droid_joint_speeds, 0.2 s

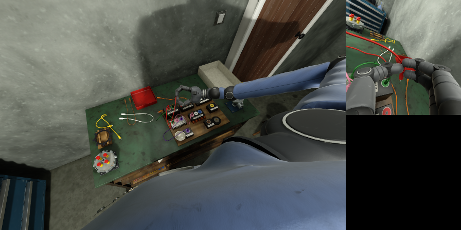R joints 53 75 -101 110 15 22 118, 652 -288 1035, 49 83 -26, 82 -34 46, 0, tips 0 -11 159, 15 6 158, -15 11 160. Torso joints 943. Base. Head -24 58. Camera 118 -37 1744, 48 -21 -85, -40 -92 0

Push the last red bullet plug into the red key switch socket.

[-0.21, -0.01, 0.16, -0.42, 0.03, 0.42, 1.26, 1.00, 0.000, 0.000, 0.000, 0.000, 0.000, 0.000, 0.000, 0.000, 0.000, -0.001, 0.000, 0.000, 0.00, 0.00, 0.00]
